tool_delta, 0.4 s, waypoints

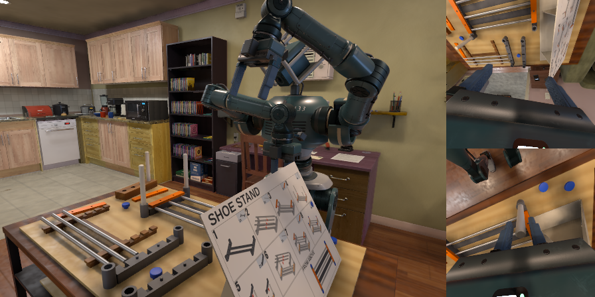R 182 260 774, 0 100 0, 69 0 -72, 32. L 59 -10 633, -32 94 -12, 52 7 -85, 110. Base. Camera 436, 0 20 98, 100 0 0

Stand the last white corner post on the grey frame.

R499493447500500503500 L500500501 B500500500
